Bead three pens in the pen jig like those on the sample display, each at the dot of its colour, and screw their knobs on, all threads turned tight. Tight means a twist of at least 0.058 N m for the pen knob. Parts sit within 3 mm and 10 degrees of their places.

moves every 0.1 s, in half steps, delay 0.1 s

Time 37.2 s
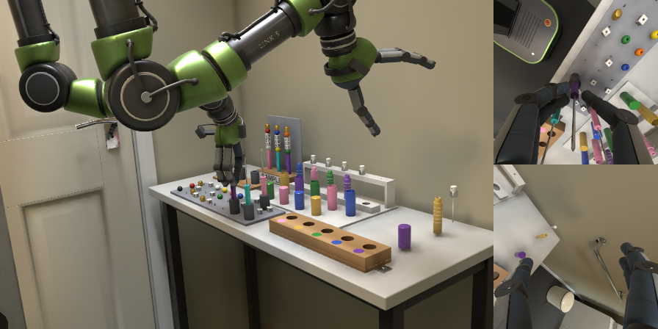C514 R567531483577558526561421495126t500425646i512574647m488574647e460518441 L486583548500600500542500591016t500517645i512484646m488484646e393519527

L497506499
hold
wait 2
L499498503t500495500i500505500m500505500
hold
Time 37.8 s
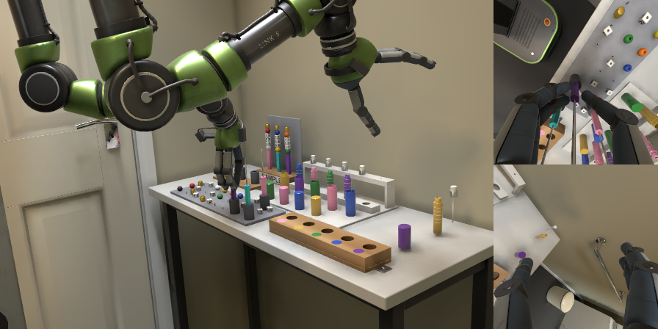C514 R567531483577558526561421495126t500425646i512574647m488574647e460518441 L486584548500600500542500591016t500517645i512484646m488484646e393519527

Lt500495500
L500500500t500495500i500505500m500505500
Lt500495500i500505500m500505500
Lt500495500i500505500m500505500
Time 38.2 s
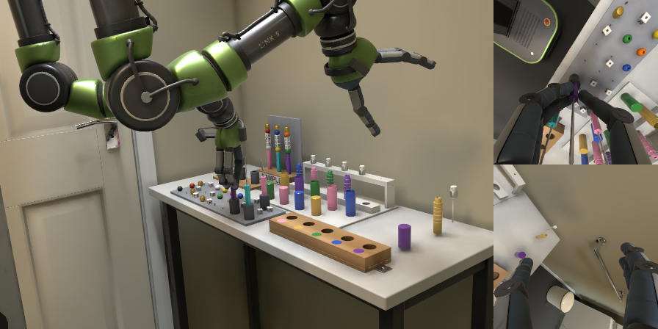C514 R567531483577558526561421495126t500425646i512574647m488574647e460518441 L487584548500600500542500591004t500511646i512490647m488489647e393519527

Lt500501500i500505500m500500499
L498496501t500497499i500502499m500502499
L498484501t500494497i500504498m500504498
L498464501t500491496i500505497m500506498
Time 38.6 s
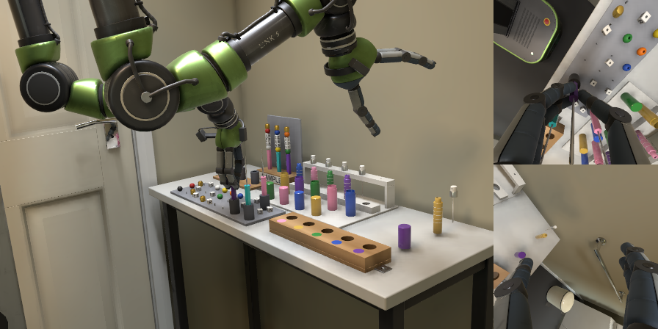C514 R567531483577558526561421495126t500425646i512574647m488574647e460519441 L487584548500600500542500591002t500510646i512492647m488491646e393519527

L497430499t500493497i500504498m500505498
L498406508i500504498
L506418546i500505498
L517446592m500505498
